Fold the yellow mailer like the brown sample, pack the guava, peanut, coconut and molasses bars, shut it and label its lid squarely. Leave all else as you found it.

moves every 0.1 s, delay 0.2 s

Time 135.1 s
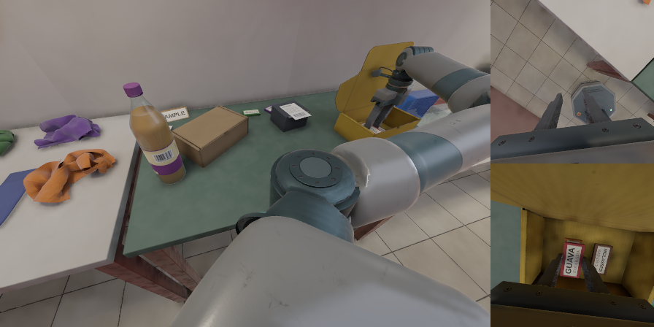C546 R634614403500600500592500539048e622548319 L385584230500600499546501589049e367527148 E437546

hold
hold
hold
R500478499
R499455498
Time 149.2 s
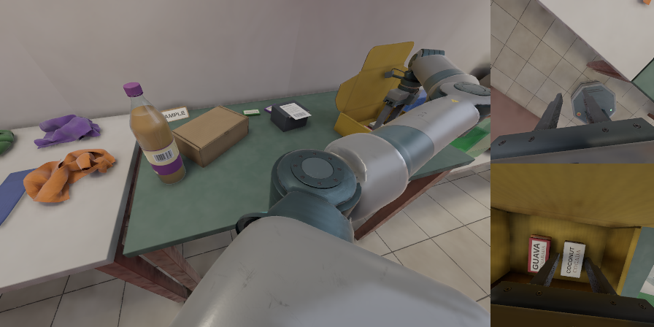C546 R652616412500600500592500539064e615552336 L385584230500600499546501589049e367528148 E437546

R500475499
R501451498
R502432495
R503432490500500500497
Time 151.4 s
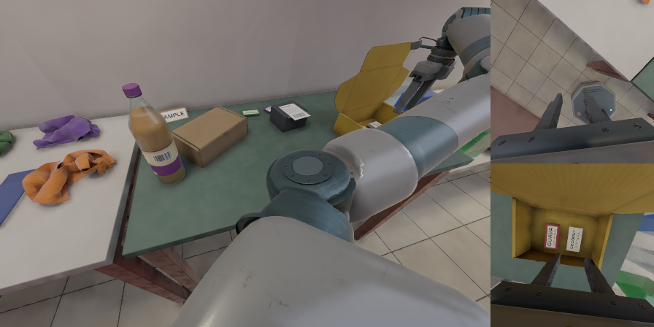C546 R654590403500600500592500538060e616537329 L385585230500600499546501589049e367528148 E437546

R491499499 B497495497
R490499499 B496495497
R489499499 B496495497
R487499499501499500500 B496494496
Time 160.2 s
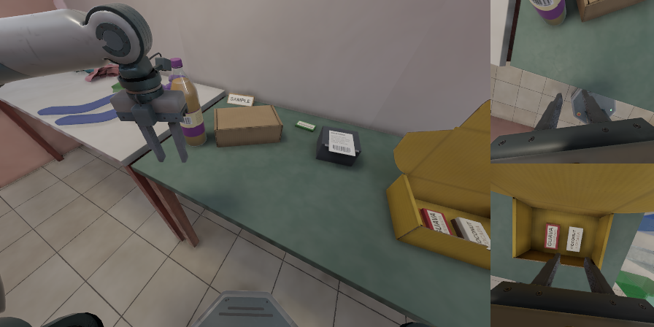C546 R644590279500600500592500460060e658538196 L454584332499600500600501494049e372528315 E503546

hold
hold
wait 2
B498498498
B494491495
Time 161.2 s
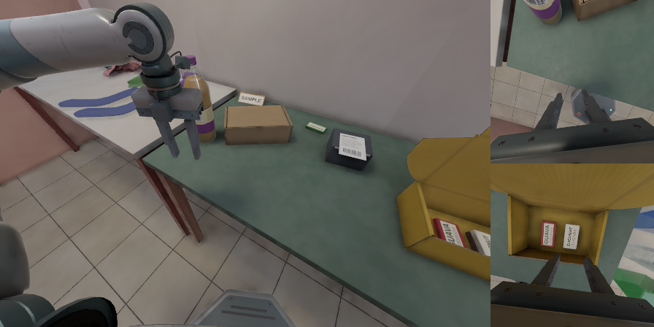C546 R646589271500600500590500456060e659538185 L459585333500600500599500489049e379528320 E506546

B470455471
B467451468
B464448466
B463446465
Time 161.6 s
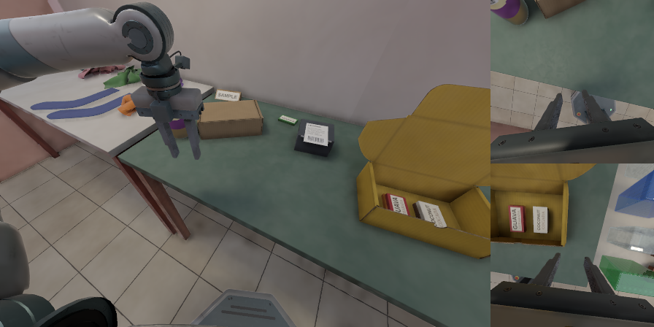C546 R646589271500600500590500456060e657538188 L459584333500600500599500489049e376528321 E506546

B462445464
B462446464
B464447466
B467450468
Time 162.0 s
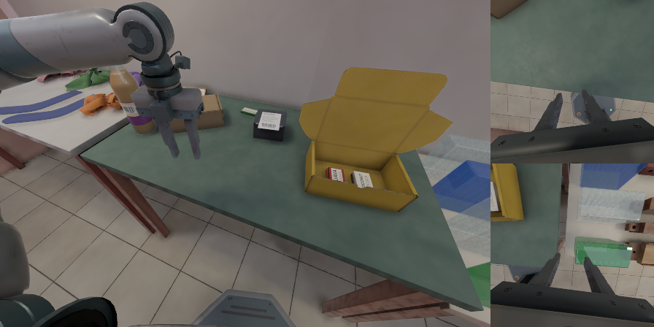C546 R646590271500600500590500456060e656538188 L459584334499600500599501489049e376528321 E506546

B469455470
B473461474
B478467478
B483474483
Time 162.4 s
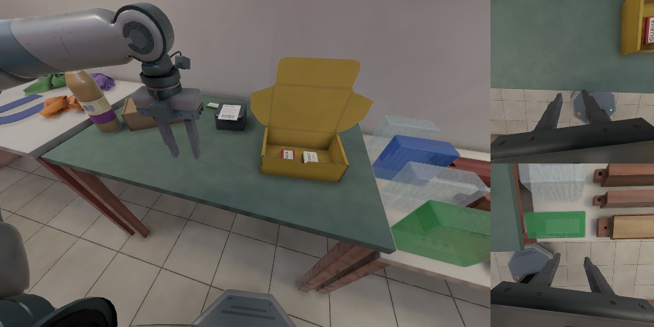C546 R646590272500600501590501456060e658538185 L459584334499600500599501489049e379528321 E506546

B488481488
B493489493
hold
hold
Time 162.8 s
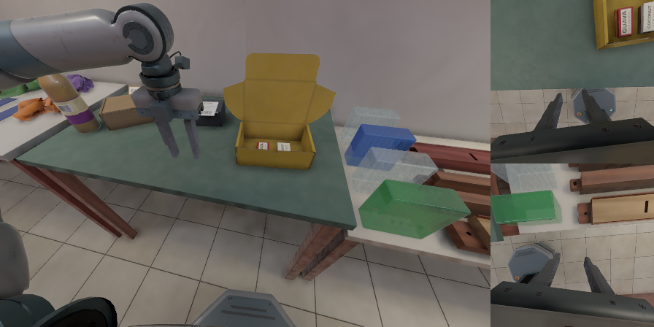C546 R645590272500600501590501456060e656538189 L458584334499600500599501489049e375528321 E506546

hold
hold
hold
hold
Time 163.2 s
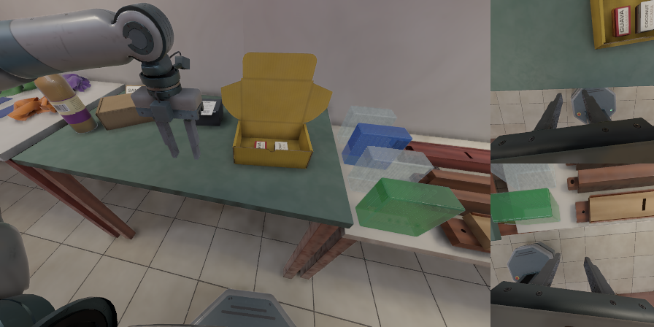C546 R646589272500600500590500456060e657538188 L459585334500600500599500489049e376528321 E506546

hold
hold
R485498514500497500500 L501494509500505500500
R470498530500494500500 L503489518500511500500
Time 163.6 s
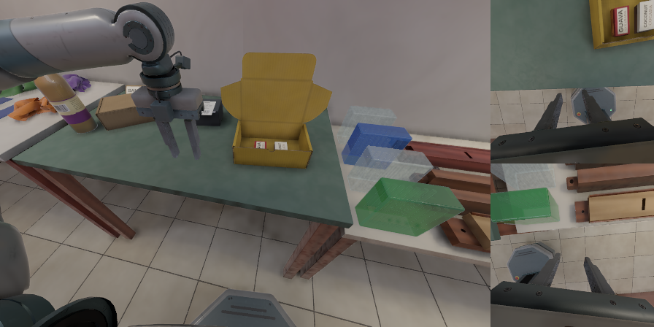C546 R646590271500600500590500456060e657538188 L459584334499600500599501489049e376528321 E506546

R457499546500492500500 L505485526500515500500
R451500552500491500497 L505485530500517500500
R448499554500490500500 L505483531500518500500
R449498552500490500500e504546606 L506481532501519500500
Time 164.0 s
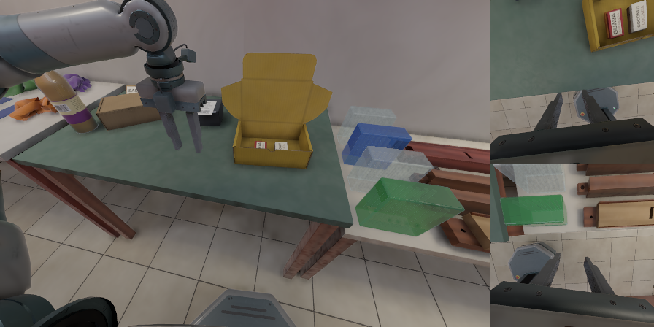C546 R638589281500600500592500461060e662543202 L460581339499600500598501478049e379527323 E506546

R453498548500491500500e495530593 L505481530501518499500
R457497543500492500500e490511577 L505483527501516499500
R459497541500492500500e487501567 L504485526501515500500e515491506
R456497545501491500500e482495567 L505484528501517500500e519486505
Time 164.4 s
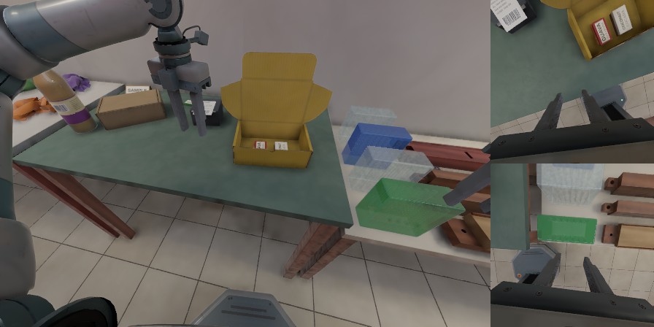C546 R620590300500600500596500473057e664559238 L463575351500600500590500456049e384527326 E506546

R452495551501488500497e477485568 L507481533501519500500e521480504
R452490556500484501500e473472566 L507480535500521500500e523484506
R455482559500479500500e470461560 L507480536501521500500e525488508
R461473559501473501500e468452551 L507482536501522499500e527486507
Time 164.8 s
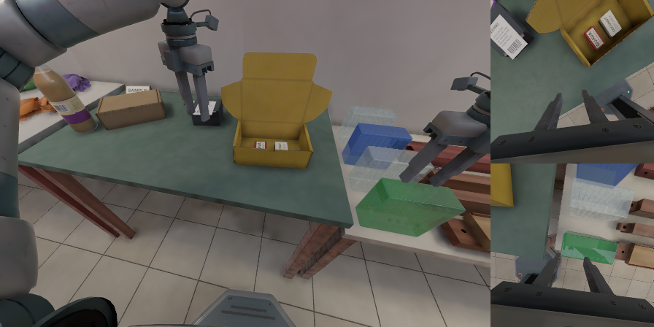C546 R604589317500600500599500484057e658557263 L465569362500600500578500438049e390522328 E506546

R467466559502468501500e466446544 L508483536501522499500e529487507
R472460558502465501500e463442537 L509486535501524500500e531492510
R475458559502463500497e458442535 L511490535501525500500e534499513
R477457559502461500500e453446534 L512495534501525500500
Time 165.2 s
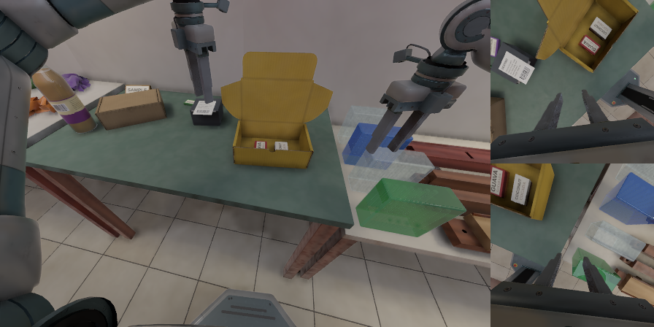C546 R591582336500600498599500510054e647540283 L468563373500600499561499421049e400516329 E506546

R477459560502460500500e449456535 L513498533501525500500
R477466562501458501500e444466537 L513500531501525500500
R478476563501455501500e442481540 L513501529501524500500
R481489562502454500500e443496541 L511502525501521500500
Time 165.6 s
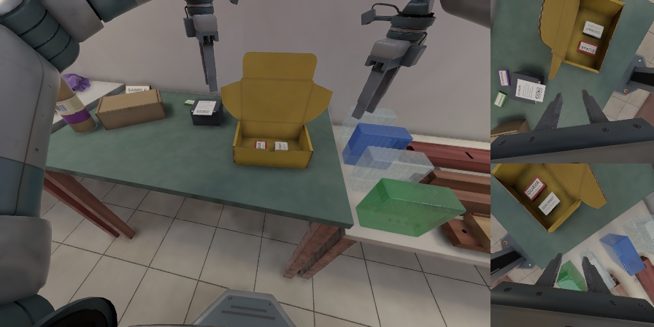C546 R582567358500600499584500555051e631521296 L472560387500600499534499406049e412516334 E506546

R484499558502456500500e445506539 L510503521501518500500
R488505549502462500500e451509533 L509503518501516500500
R491506537501471500500 L507502515501514500500
R495504521501483500500 L504500509
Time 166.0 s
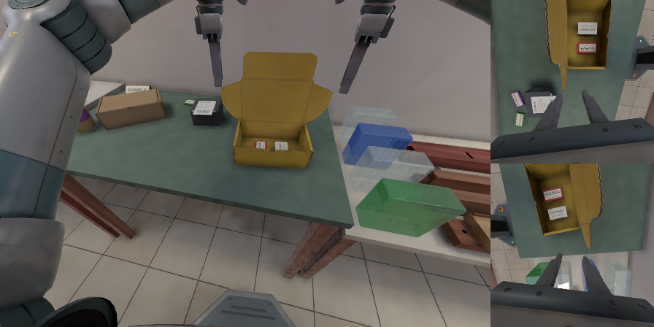C546 R574560383500600499536501593051e610516310 L478561398500600499503499400049e424518337 E506546

R498502508501492500500
L500499499501501500500
hold
hold
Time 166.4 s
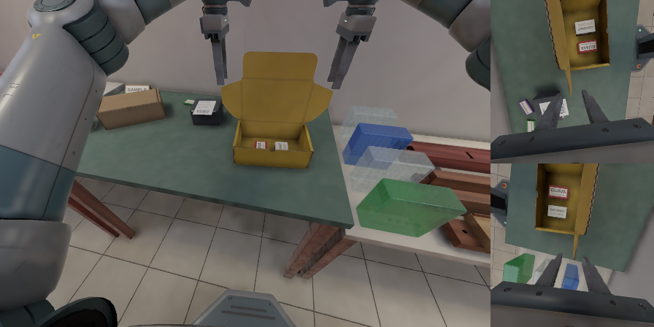C546 R571561393500600499511501599051e599517316 L480562402500600499490499400049e430518337 E506546

hold
hold
R501500498
L500499498
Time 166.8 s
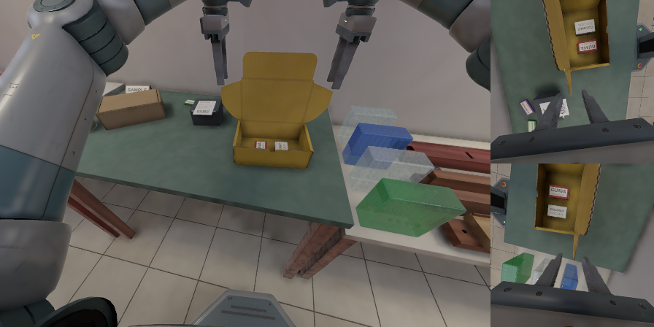C546 R571561393500600500510500600051e600518316 L480562402500600500490500401049e429519338 E506546

hold
hold
L500499499
hold
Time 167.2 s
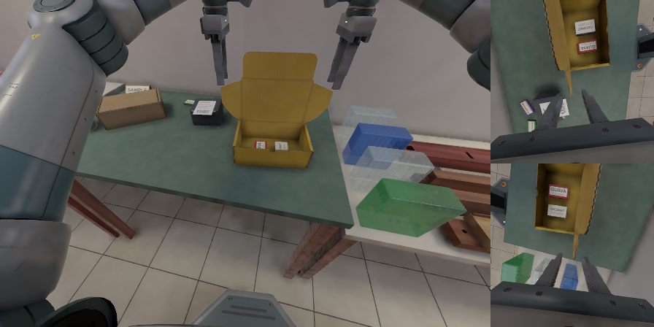C546 R572561393500600500510500600051e600518316 L480562402500600500490500401049e429519338 E506546

R499499498500500500494 L500499499500500500496
R499506497 L500506498
R499517497500500500485 L499517497500500500482
R500525497 L499526497
R500528498500500500470 L499528498500500500470
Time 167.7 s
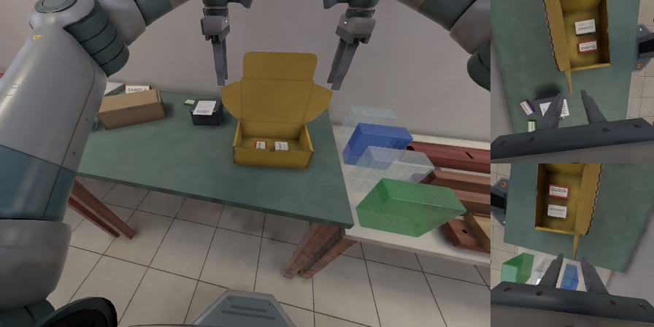C546 R571563393500600500510500600031e600518316 L480563402500600500490500401031e429519338 E506546

R499521499 L500522499
R499513498 L500513499
R499514499
L500513502
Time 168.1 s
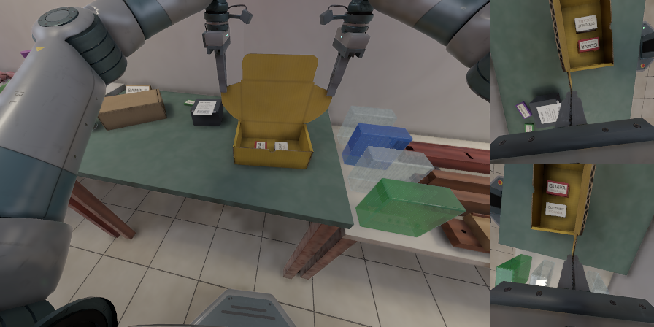C546 R572569393500600501510499599002e604523317 L480570403500600501490501401002e426524340 E506546

R499514498498507501500 L500514498498493500500
R498515491498518501500e509503496 L500514492498481500500e490503499
R495515484499530501500e515501493 L502514485499469500500
R491515480498539501500e515500492 L504514480498460500500
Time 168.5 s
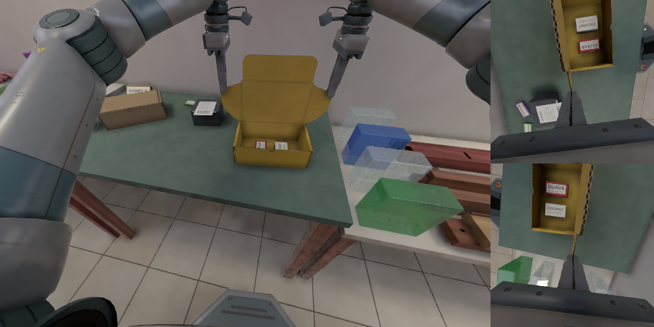C546 R572570393500600501516499599002e604523318 L480570402500600501495501400002e426524341 E506546

R487514479498545501500e512500493 L508514478498454500500
R484514480497548501500e507498495 L512513478497451500500
R480513481496549500500 L516513478496450500500
R478512482495549500500 L518511478495450501500
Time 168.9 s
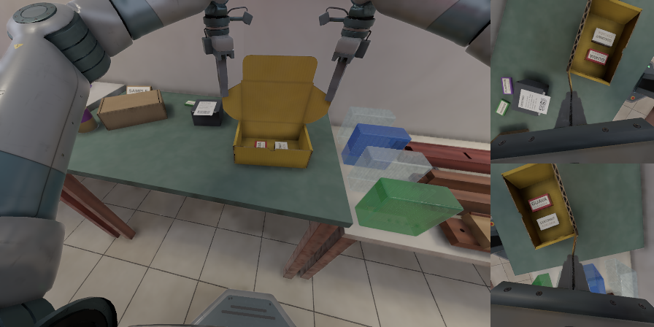C546 R568570387499600504561497579002e610521314 L482570396502600503543502410002e419522339 E506546

R476511485495548500500 L521510481495451501500e516495502
R475510489495547500500 L522510485495452501500e520494502
R476510492494544501500 L522509489495456500500e522495503
R478509495495539501500 L520509493495461500500
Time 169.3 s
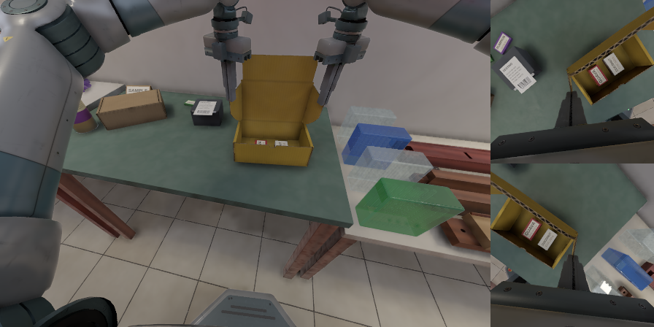C546 R562571381500600505593498536002e612518311 L487571389501600504584501446002e418519338 E506546

R484511495498528501500 L514511494498472499500
R492514491503514500500e506499496 L506514492503486499500
R497518486509503499500e521500487 L500518487510497499500
R499522481514498498500e529501481 L497521482516501499500
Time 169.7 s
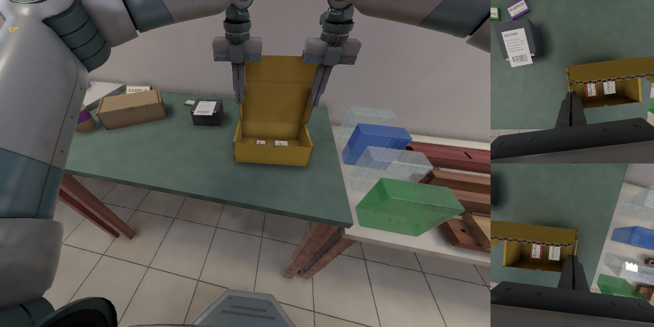C546 R553572380501600506599500485002e608515312 L495572385501600506600500494002e423516337 E506546

R499525478518498498500 L496524480519502499500
R499526478521499498500 L497525480521501498500
R499528480522499497500 L497527481522501498500
R500529483522499497500 L497528483523501498500
